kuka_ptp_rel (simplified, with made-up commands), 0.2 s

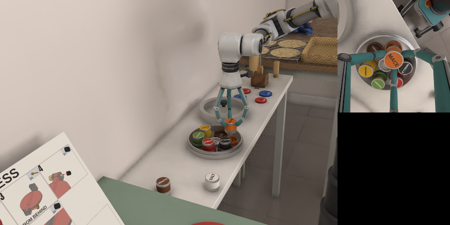R joints 58 38 -82 128 63 -96 -19, 415 -66 92, 0 0 -100, -28 96 0, 38, tips 0 -26 198, 22 13 199, -22 13 199. Torso joints 440. Camera 190 1090 724, 34 -83 -44, -94 -34 -8

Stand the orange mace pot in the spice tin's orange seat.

PTP_REL {A1 -1.45, A2 -0.24, A3 -1.23, A4 -1.56, A5 -2.27, A6 1.59, A7 -0.80}
GRIP(23.5)
